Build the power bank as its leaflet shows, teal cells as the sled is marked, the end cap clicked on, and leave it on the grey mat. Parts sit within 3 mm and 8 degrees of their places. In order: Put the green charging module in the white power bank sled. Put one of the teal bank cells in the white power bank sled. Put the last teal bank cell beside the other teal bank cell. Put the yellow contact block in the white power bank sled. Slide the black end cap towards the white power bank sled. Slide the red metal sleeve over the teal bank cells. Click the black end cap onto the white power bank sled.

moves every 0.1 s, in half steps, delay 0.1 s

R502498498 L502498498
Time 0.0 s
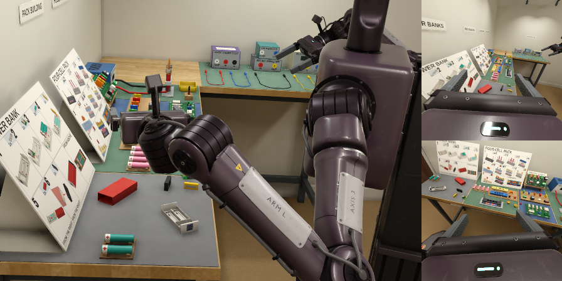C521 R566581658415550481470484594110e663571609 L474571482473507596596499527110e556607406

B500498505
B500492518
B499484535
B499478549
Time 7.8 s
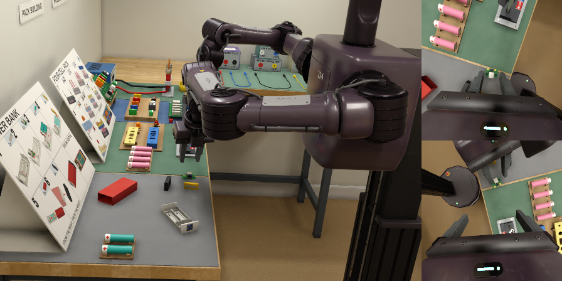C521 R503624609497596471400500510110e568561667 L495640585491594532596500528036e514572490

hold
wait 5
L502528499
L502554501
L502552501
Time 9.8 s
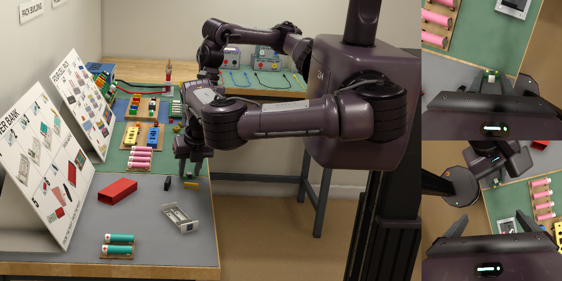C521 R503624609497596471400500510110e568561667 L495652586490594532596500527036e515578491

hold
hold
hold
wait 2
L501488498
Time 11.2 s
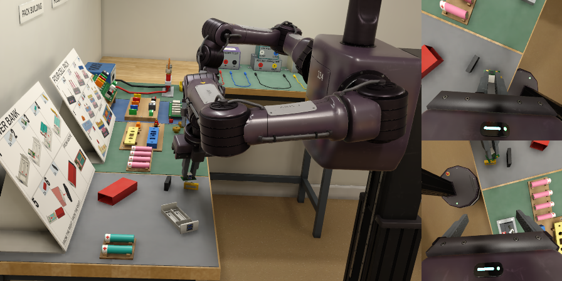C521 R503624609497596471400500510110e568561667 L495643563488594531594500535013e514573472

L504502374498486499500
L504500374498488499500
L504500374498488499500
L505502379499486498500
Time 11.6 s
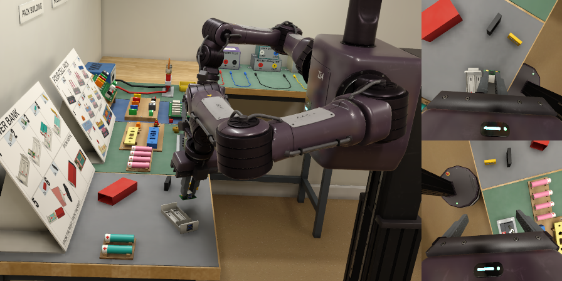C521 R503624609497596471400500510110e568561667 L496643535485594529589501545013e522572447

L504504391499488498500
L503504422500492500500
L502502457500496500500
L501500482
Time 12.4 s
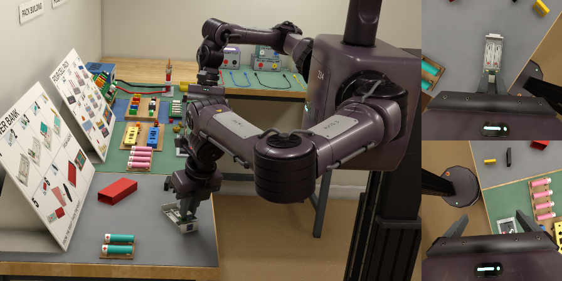C521 R503624609497596471400500510110e568561667 L497644514484595527586500552013e536572427

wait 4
L500500500
hold
L500506500499500502500
L502510499
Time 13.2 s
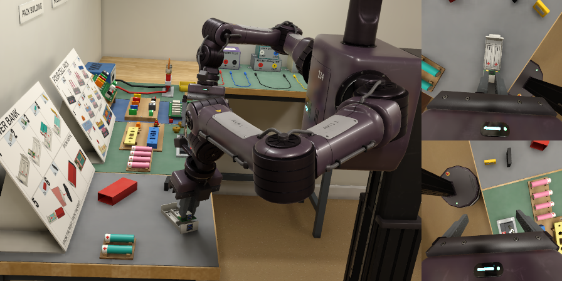C521 R503624609497596471400500510110e568561667 L496645514484595527586500552013e536572427

L502516499
L502520499
L502522499
L502520499
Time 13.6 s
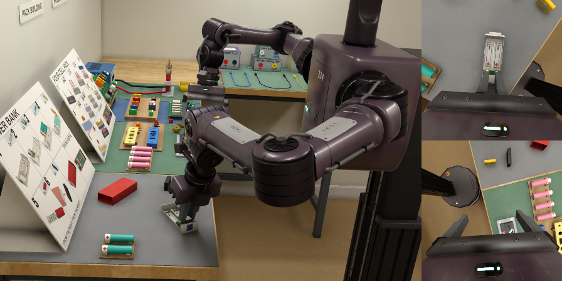C521 R503624609497596471400500510110e568561667 L496649515483595527586500552013e536574428

L501512496
L503506497
L502502499
hold
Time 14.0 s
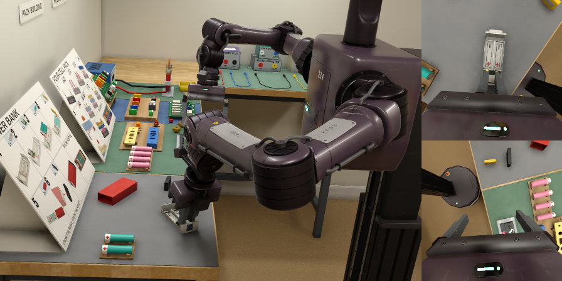C521 R503624609497596471400500510110e568561667 L496651514483595527586501552013e536575428

hold
L502500499
hold
hold
hold
L502498499
hold
hold
hold
L501500498500500500510
L502500499500500500507
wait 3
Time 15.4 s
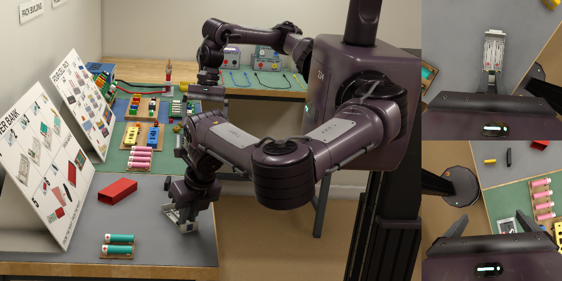C521 R503624609497596471400500510110e568561667 L496651514483595527586500552013e536575428

hold
L501498498
L501492498
L501484498
L501470496
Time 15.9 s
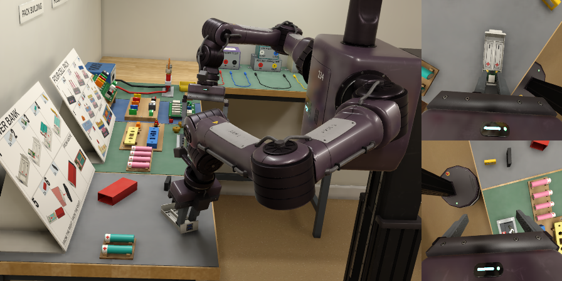C521 R503624609497596471400500510110e568561667 L496651514483595527586500552020e536575428

L494464490500504500540
L472470473502512501540
L450484455502520501540
L430490439500526500540
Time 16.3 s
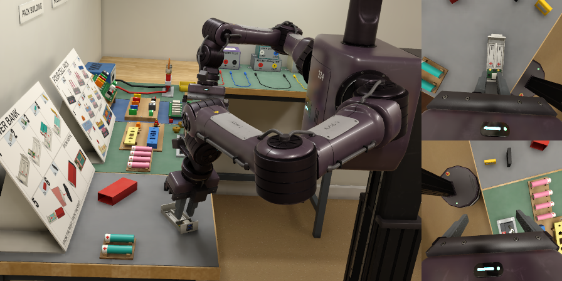C521 R504624610497596471400500510110e568561667 L494644512484595528588500548020e537572426

L420492430500532500540
L417492427502534501540
L419492427502534501537
L424492431500532500500
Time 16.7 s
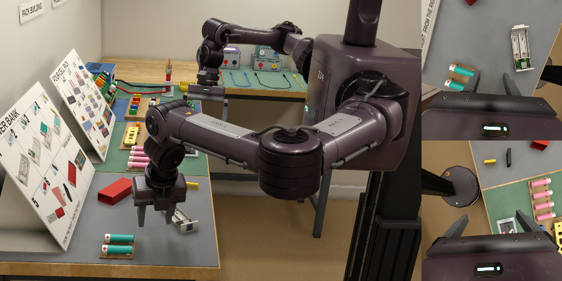C521 R503624609497596471400500510110e568561667 L476643497491594532596500527059e537569426

L432492439499528502500e463472535
L454494458499518502500e473470530
L476496474499508502500e484480518
L493498490499504502500
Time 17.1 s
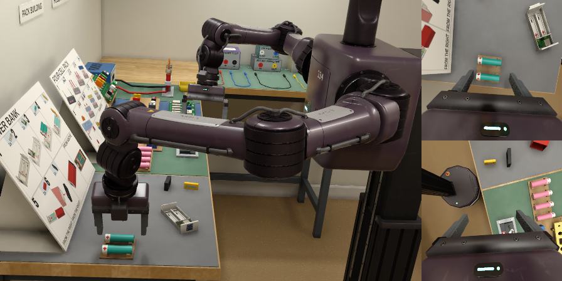C521 R503624609497596471400500510110e569561667 L462641485498594533600500507081e531563431

L501498496
L502498499500500500500
hold
hold
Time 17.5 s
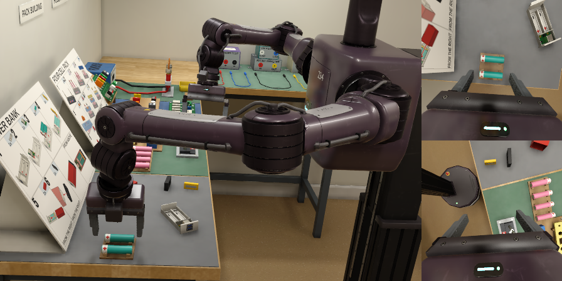C521 R504624609497596471400500510110e569561667 L461641483498594533600500506081e530562432

hold
hold
L504500501
hold
hold
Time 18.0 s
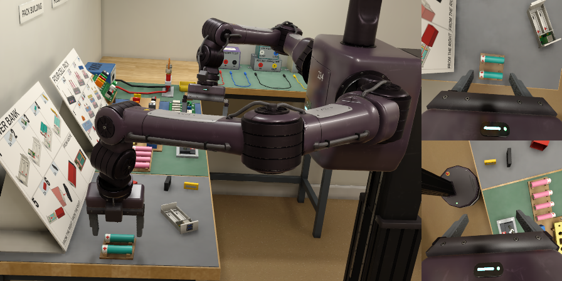C521 R503624609497596471400500510110e569561667 L461641484498594533600500506081e530562432

L502502499
L502516499
L502530499
L504530499
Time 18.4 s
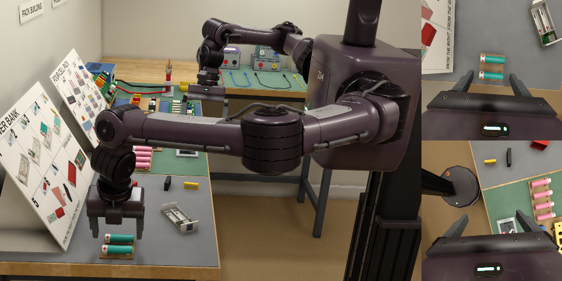C521 R503624609497596471400500510110e569561667 L461644484498594533600500506081e530563432

L502522499
L502514499
L504510499
hold
